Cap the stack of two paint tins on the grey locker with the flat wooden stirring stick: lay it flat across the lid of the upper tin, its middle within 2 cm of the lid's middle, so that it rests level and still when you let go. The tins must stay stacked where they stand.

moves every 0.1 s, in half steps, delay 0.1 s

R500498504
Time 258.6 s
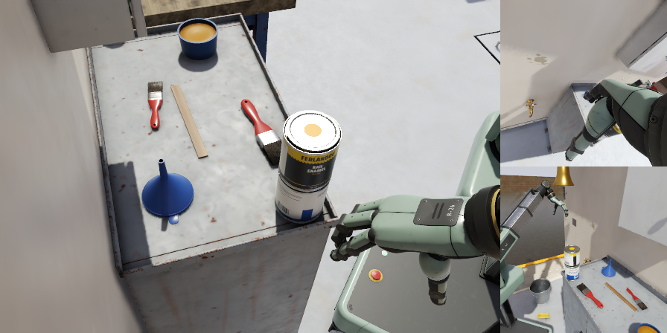C552 R544623305500600500412500548096t515488623i521606624m504606625r487607622e583585312

Rm500498500
Ri498500500m500481499r500489501
Ri496500500m500456485r500458494
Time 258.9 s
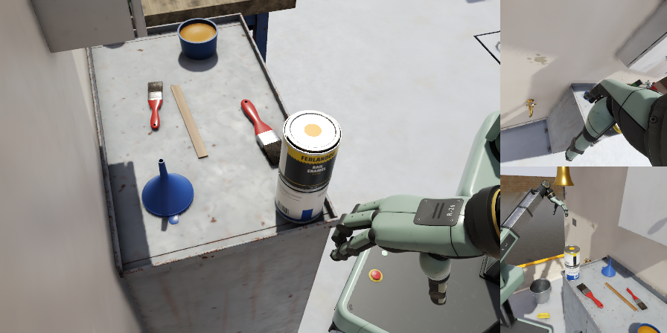C552 R544623305500600500412500548096t515488623i521606624m504601625r487604622e583585312

Ri495500500m502444462r502436467
Rm502458456r503448447
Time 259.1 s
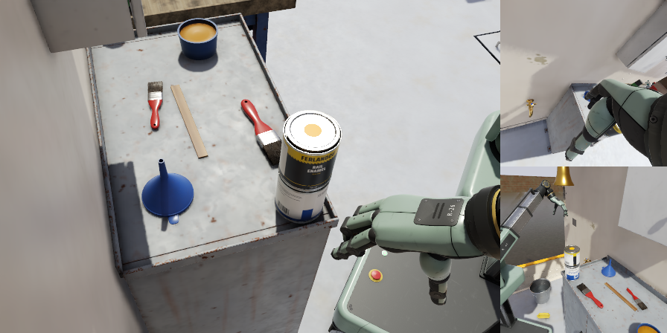C552 R544623305500600500412500548076t515488623i517605624m505553600r488551604e583585312

Ri498500500m502481468r502477457
Rr501496478
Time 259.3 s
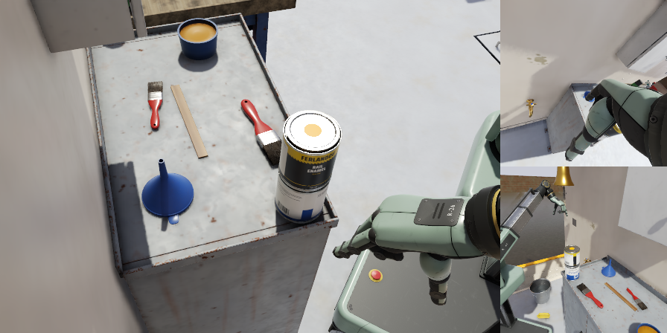C552 R544623305500600500412500548071t515488623i516604624m506544580r490540573e583585312

Rm500499494r500499493
Ri499500500m500500495r500500495
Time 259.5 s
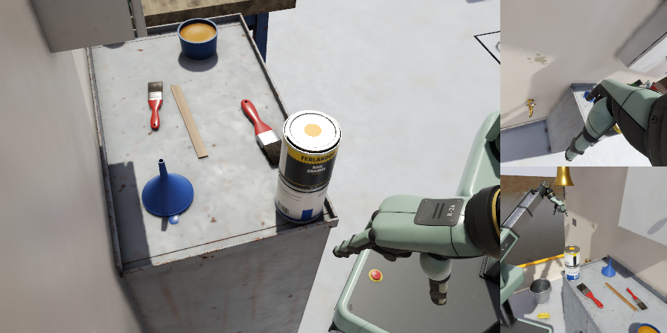C552 R544623305500600500412500548071t515488623i516605624m506543578r490539570e583585312

R492502512500498500500t500503501i500496501r500501496
R480510528500494500500t500507501i500493501
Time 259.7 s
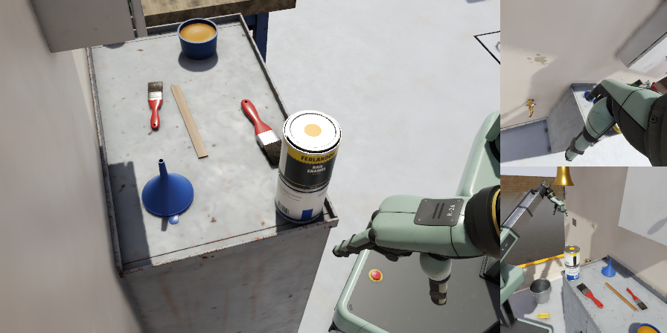C552 R544623305500600500412500548071t515488623i515604624m506543575r490540567e583586312

R466518550500490500500t500510501i500490501
R452526570500486500500t500511500i500490500
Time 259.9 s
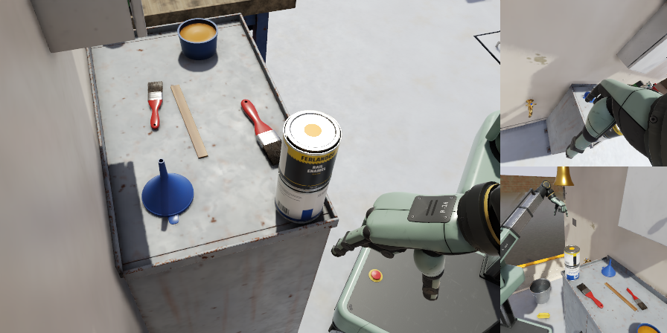C552 R542625308500600500411500546061t515494624i515598625m506543574r490540566e582587315

R442534586498484500500t500510499i500490496
R434540600498482500500t500509495i500490491
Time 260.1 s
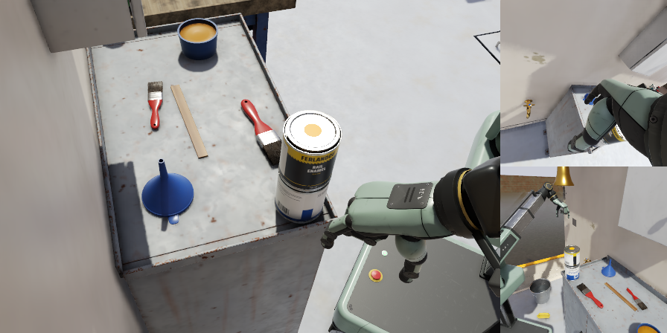C552 R537627314500600500409500542051t515501624i515590624m506543574r490540566e578590322

R430544608500482500500t500511488i500490487
R426546612500482500500t500511484i500491486
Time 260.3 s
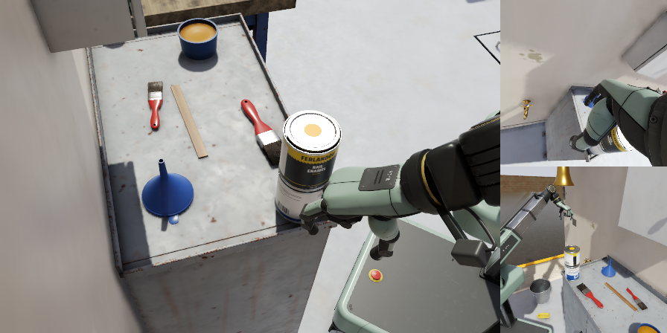C552 R530632325501600500406501535037t516510617i515581614m506543574r490540566e574593331

R428548614500482502500t501509487i501491491
R428548614500480502500t501506493i501497496
